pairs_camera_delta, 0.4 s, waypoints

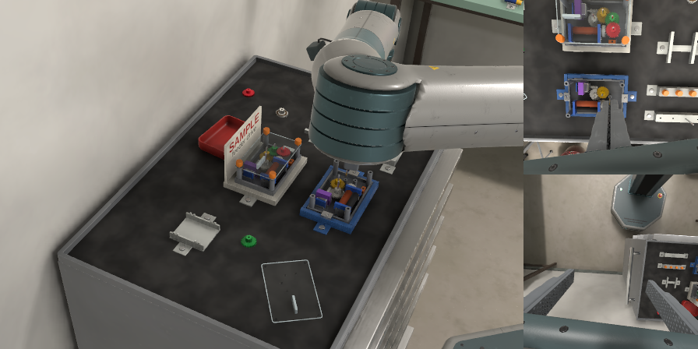R 419 -549 1318, -3 75 66, -53 55 -65, 128. L 156 -24 1231, -3 75 66, 29 -62 73, 2. Base. Camera 858, 3 -75 -66

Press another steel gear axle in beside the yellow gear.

R: position x=+0 y=+0 z=+0 | L: position x=-1 y=+5 z=+5 rotation rx=+0.3 ry=+0.0 rz=-0.1 grip=-2 | base forward=+0 left=+0 turn_left=+0.0
